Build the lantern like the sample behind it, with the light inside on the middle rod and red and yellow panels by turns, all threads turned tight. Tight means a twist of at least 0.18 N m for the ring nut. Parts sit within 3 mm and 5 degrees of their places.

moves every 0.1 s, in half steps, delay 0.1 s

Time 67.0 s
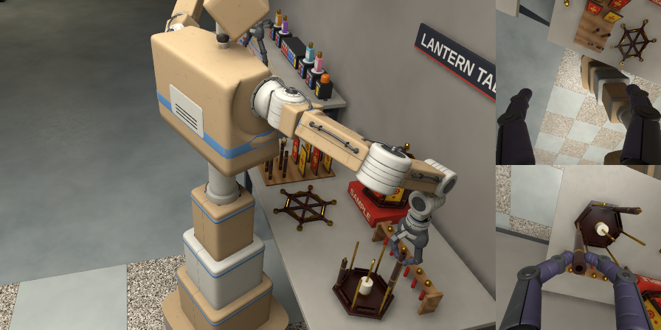C538 R615729436499600501453499588012t500486645i500515646e573631417 L509664635500600500559500420126t500575646i500426647e457589646

R496558501
R498570500
R496578501
R496580499
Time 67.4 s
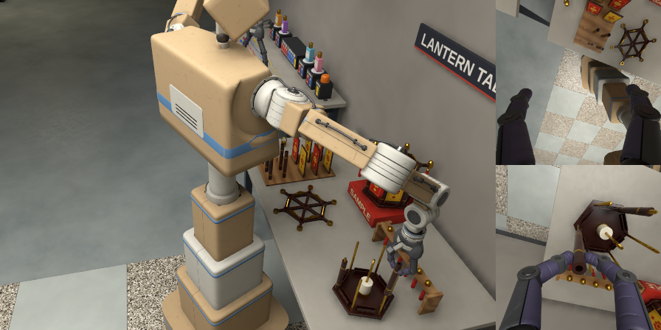C538 R615743436499600500453499588012t500486645i500515646e577634422 L509664635500600500559500420126t500575646i500426647e457589646

R496580501
R496576501
R496570501
R496560501
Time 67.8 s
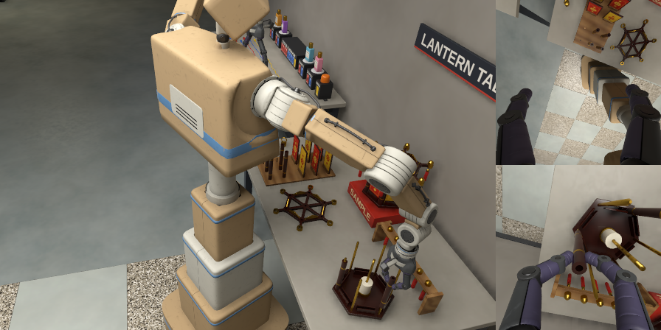C538 R615760436499600501453499588012t500486645i500515646e583643430 L509664635500600500559500420126t500575646i500426647e457589646

R496544501
R498528500
R498514500
hold
